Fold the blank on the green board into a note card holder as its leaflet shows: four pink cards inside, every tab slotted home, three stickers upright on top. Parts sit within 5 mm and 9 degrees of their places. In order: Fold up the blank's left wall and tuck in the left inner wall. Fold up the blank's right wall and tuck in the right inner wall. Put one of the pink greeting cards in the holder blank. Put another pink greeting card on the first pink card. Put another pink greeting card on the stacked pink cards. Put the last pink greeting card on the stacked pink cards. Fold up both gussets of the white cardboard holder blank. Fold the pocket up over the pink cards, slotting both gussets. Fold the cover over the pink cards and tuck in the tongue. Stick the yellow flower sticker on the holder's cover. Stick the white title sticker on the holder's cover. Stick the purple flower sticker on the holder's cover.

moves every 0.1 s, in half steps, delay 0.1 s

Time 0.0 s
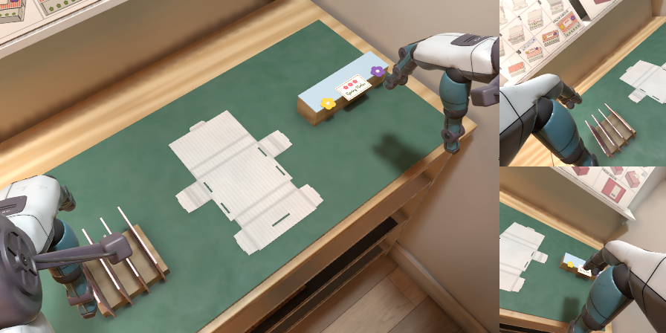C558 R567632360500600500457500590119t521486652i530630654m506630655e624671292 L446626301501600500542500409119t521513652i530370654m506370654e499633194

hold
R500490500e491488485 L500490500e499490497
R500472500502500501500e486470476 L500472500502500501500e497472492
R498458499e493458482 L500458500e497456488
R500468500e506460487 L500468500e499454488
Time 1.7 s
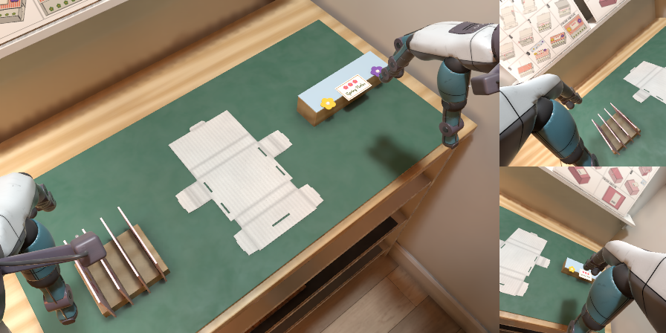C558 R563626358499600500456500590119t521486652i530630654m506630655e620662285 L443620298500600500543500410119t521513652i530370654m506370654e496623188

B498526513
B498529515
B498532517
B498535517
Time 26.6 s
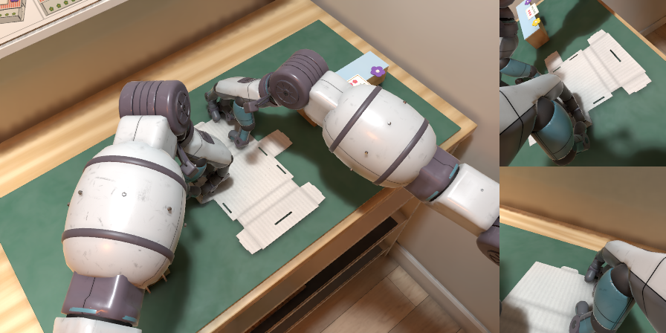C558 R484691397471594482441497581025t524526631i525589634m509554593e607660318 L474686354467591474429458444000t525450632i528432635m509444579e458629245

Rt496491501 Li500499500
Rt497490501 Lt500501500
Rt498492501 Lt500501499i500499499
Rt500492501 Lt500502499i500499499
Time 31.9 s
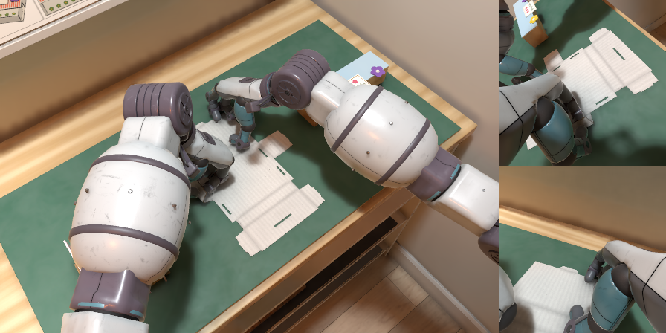C558 R484691397470594482441496581034t530518633i525589635m509554593e607660318 L474689356469592475427460444000t524457633i529440633m509445579e459629247

hold
Lt501492496i501506496
Lt500501500i500501500
L496502498i500500501
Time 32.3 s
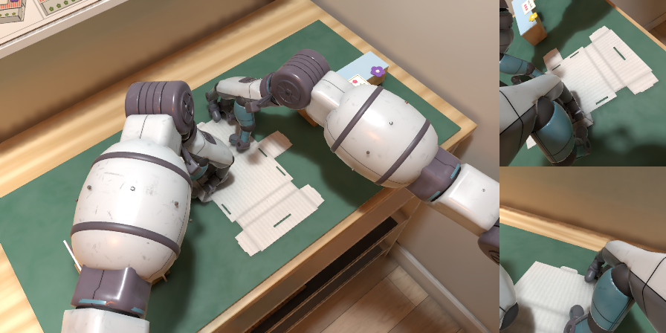C558 R484691397470594482441496581034t530518633i525589635m509554593e607660318 L474689356468591475428459444000t524457633i529440633m509445579e460629247

Li500499500
Lt500500499i500499500
Li500499500
Lt500504500i499495501m500500501
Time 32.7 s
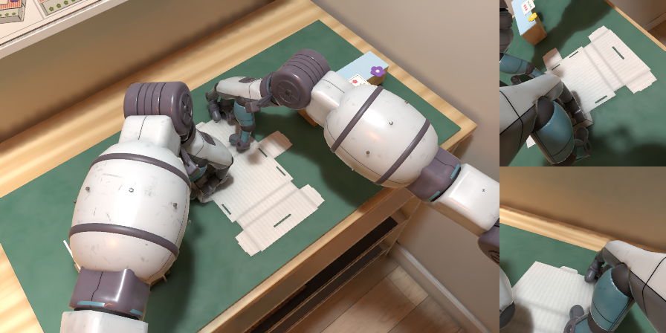C558 R484691397470594482441496581034t530518633i525589635m509554593e607660318 L473689355468591475428459444000t524459633i529438634m509445579e459629247

Ri499503501 Lt500508500i498486501m500501506
Lt501510501i498482501m500502509
Lt500505500i498489501m500501509
Lt500499500i499497501m500500507
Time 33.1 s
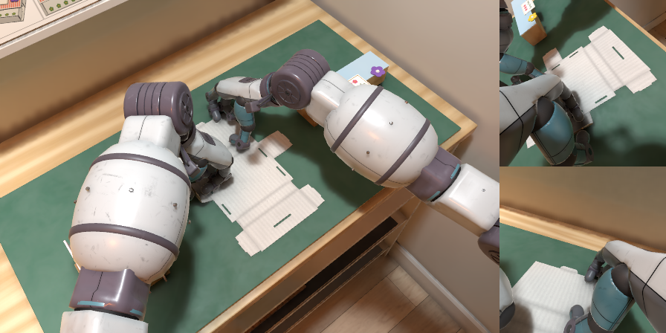C558 R484691397470594482441497581034t530518633i525589635m509554593e607660318 L473689355468591475428459444012t524467634i527423635m509446586e459629247

Lm500499505
Lt500497500
hold
hold
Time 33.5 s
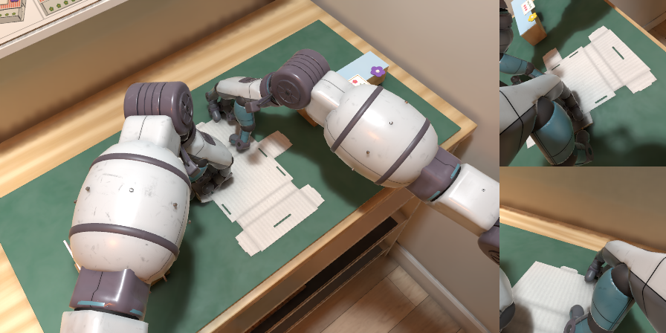C558 R484691397470594482441497581034t530518633i525589635m509554593e607660319 L473689355468591475428459444010t524465634i526423636m509446592e459629247

hold
hold
hold
L498504499507500490500t500503499i500496499
L493506495521500472500e486520448
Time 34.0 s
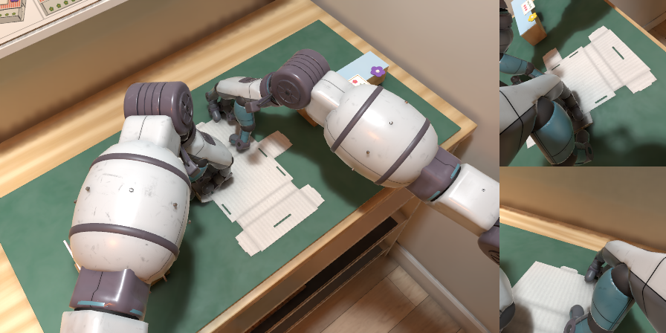C558 R484691397470594482441497581034t530518633i525589635m509554593e607660319 L474689356469592475427460444010t524465634i526423636m509446593e459629247

L488506492531500459500t500505500i499495500
Ri499502502 L488500492535500456500t500503500
L493500497529500465500t500501500
L495500502t500499500
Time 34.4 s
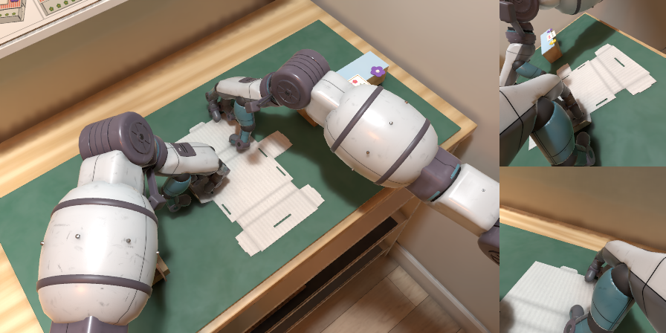C558 R484691397470594482441497581034t530518633i525589635m509554593e607660318 L474689355492599493421490439017t524469633i526418635m509446593e457635235

Lt500498500
Lt500498500
hold
L501504503t500502500i500497499
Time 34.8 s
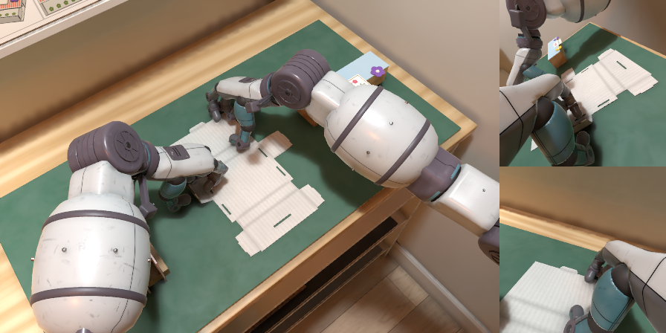C558 R484691397470594482441496581034t530518633i525589635m509554593e607660318 L473689355500600500421500439015t524467633i526417636m509446593e458637232

L507502510t500502500
L512502516t500503501i500497500
L516502518t500503500i499497500
L519502517502500496500t500503500i499497500
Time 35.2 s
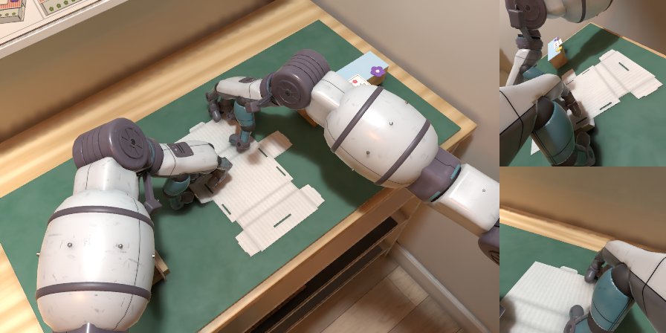C558 R484691397470594482441496581034t530518633i525589635m509554593e607660318 L475689357500600500421500439018t524469633i526415635m509446593e459637233

L522498519506500492500t500504500i499496500
L523494521509500491500
L523494521506500492500
L520494520505500493500t500499500i500501500
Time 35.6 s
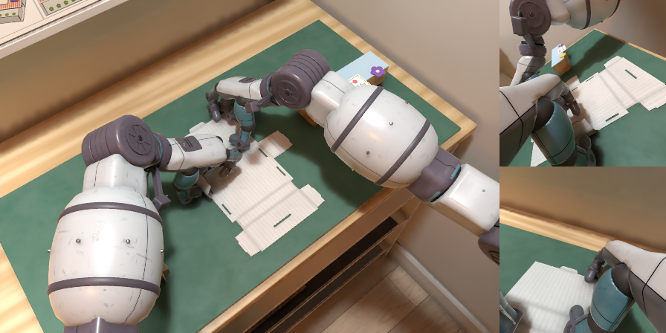C558 R484691397470594482441496581034t530518633i525589635m509554593e607660318 L481688361505600504421506439026t524474633i525410635m509446593e461638235

L519496517t501494499i501505499m500500498
L515498515500500500500t501490498i502509498m500501496
L513500515498500504500t501485496i502513496
L507502510t501488496i501508497m500500496
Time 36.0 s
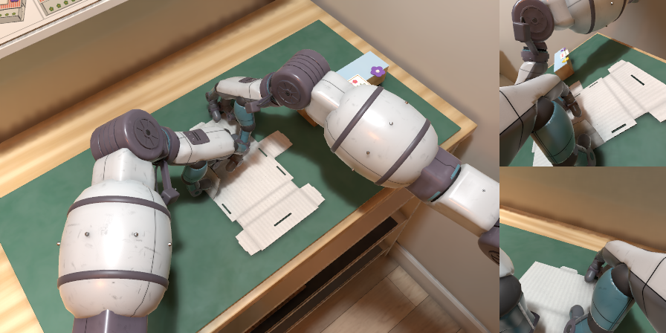C558 R484691397470594482441496581034t530518633i525589635m509554593e607660318 L485687364506600505421508439018t525470633i526417634m509446590e463639237

Ri499503501 L501504503t500493498i500505499m500500496
L495506498498500499500t500496500i500502501m500500496
L489512495497500501500t500497500i500503500m500500496
L491514496497500503500t500495499i501505499m500500496
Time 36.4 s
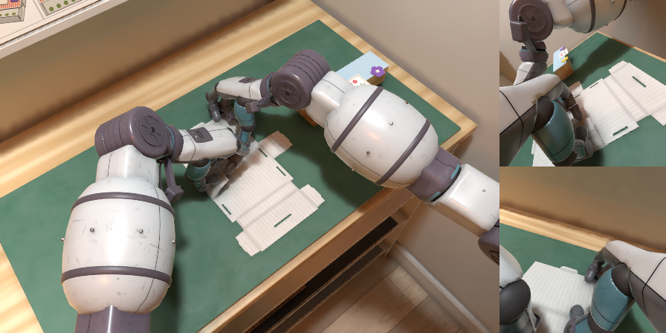C558 R484691397470594482441496581034t530518633i525589635m509554593e607660318 L485687364505600504421507439004t525459630i527424632m509446586e463639238

L495510498t500496500i501506499m500500496
Lt500500502i501503500m500500496
Lt500504503i500500501m500500496
Lt499506503m500499499
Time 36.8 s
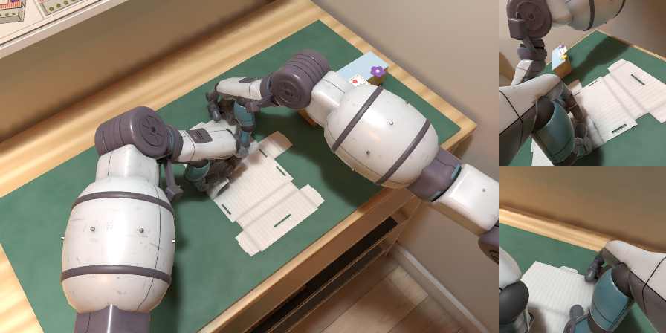C558 R484691397470594482441496581034t530518633i525589635m509554593e607660318 L484687364504600503421505439000t525455630i527424634m509446580e463638239

L499510502i499499501m500499502
L504508506t499508503i499497500m500500507
L504508506501500498500t500509502i499494500m500500511
L500508504t500508502i499494500m500500511
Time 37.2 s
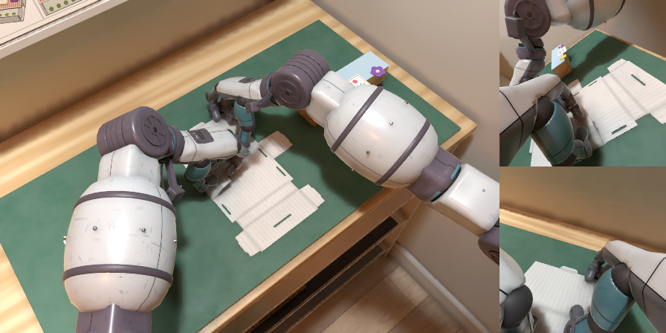C558 R484691397470594482441497581034t530518633i525589635m509554593e607660318 L485688364504600503421505439007t524461632i526421635m509446584e464639239

L499508502502500496500t500507502
Lt500505501
hold
hold
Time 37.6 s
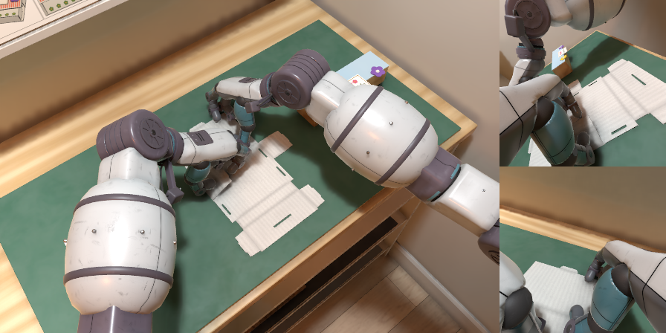C558 R484691397470594482441497581034t530518633i525589635m509554593e607660318 L485689365506600504421507439018t524469634i525416635m509445593e464639239

hold
hold
L498508499505500493500
L496510498509500489500t500499500i500501500
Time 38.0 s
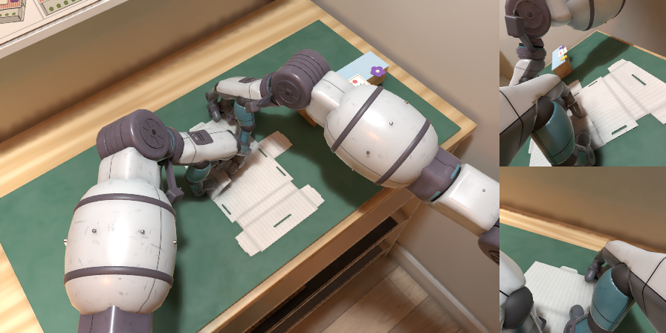C558 R484691397470594482441497581034t530518633i525589635m509554593e607660318 L485689365506600504421508439019t524470634i525416635m509445593e464639239

Ri499502501 L495510496
Ri499502502 L495506498t500498499i500502499m500500497
L495506498501500498500t500498499m500501496
L493506497500500500500i500502500
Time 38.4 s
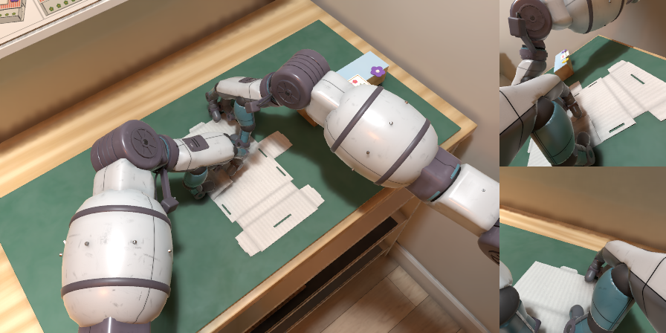C558 R484691397470594482441497581034t530518633i525589635m509554593e607660318 L485690364511599508421514440017t524468633i526417635m509445591e465641236

L488504497491500509500m500500496
L485504495482500521500
L486504496480500526500t500500501m500499497
L492504499481500524500t500499500i500502499
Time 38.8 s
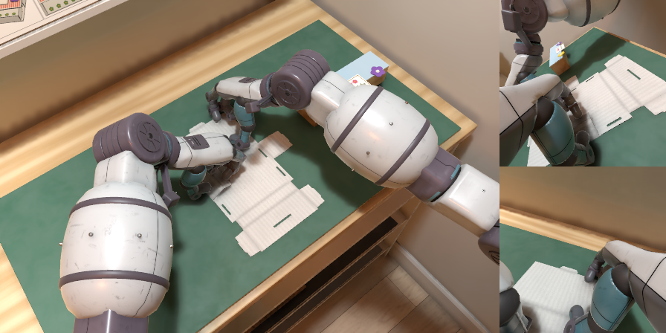C558 R484691397470594482441496581034t530518633i525589635m509554593e607660318 L482690362501600501421501439014t524467632i526418635m509445587e463639238

L494506499486500518500m500500499
L491508496491500511500i500502500
L487508494t500499500
L484510491
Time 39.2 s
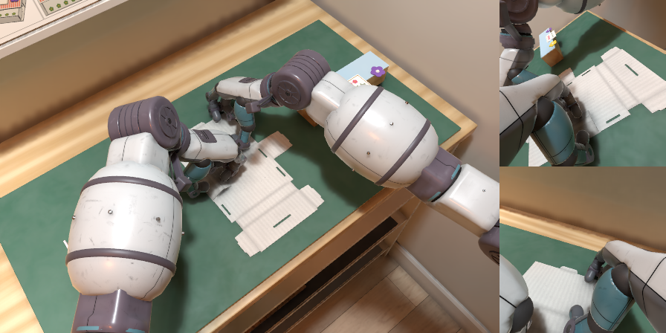C558 R484691397470594482441496581034t530518633i525589635m509554593e607660318 L481690362489599492421487440014t524466632i526417634m509445585e462635242

hold
hold
hold
hold
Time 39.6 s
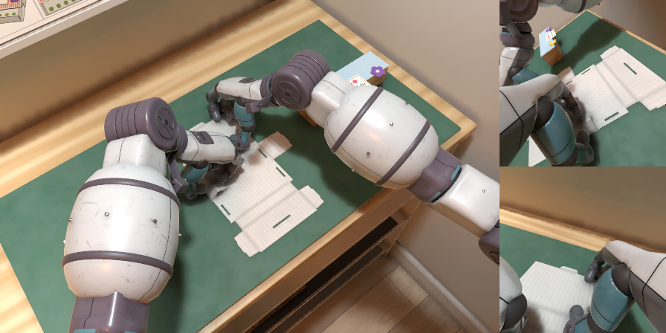C558 R484691397470594483441496581034t530518633i525589635m509554593e607660318 L480690361490599492422487439013t524465632i526418634m509445585e461635241

Lt500500501i500500501m500500507
hold
Li500500502m500500506
Ri499503501
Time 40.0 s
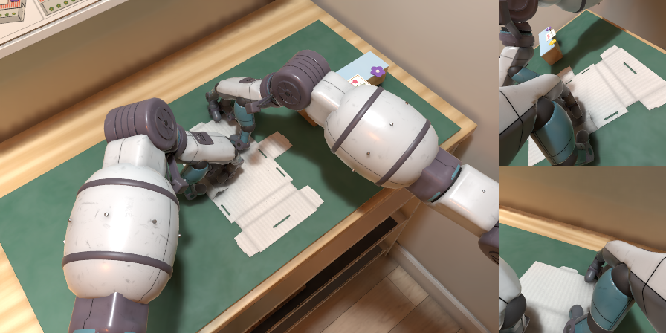C558 R484691397470594483441496581034t530518633i525589635m509554593e607660318 L480690361490599492422487439013t524465633i526418634m509446592e461635241

hold
hold
hold
hold
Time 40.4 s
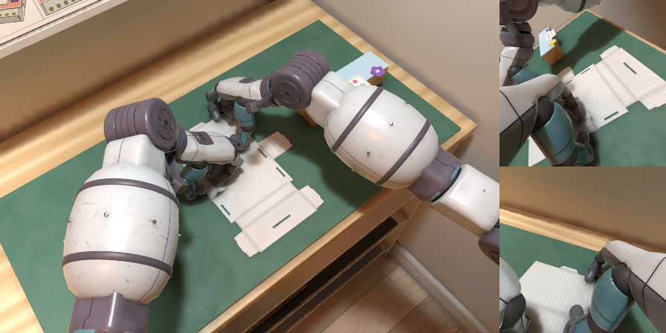C558 R484691397470594482441496581034t530518633i525589635m509554593e607660318 L480690361490599492422487439013t524465633i526418635m509446593e461635241

L501510503504500495500
L504510506507500490500
L502510505507500490500
L499508502505502493500t500499500i500500501
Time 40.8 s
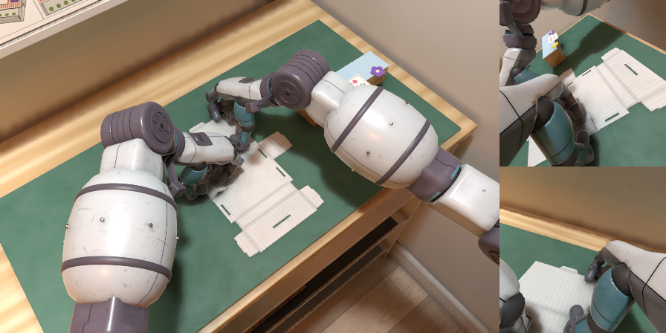C558 R484691397470594482441497581034t530518633i525589635m509554593e607660318 L481690361494600495421492439012t524465633i526419635m509446593e462636240

L495506498i500501500
L489506495t500498499i500502499m500500497
L488506492499500502500m500501496
L486506492497500503500
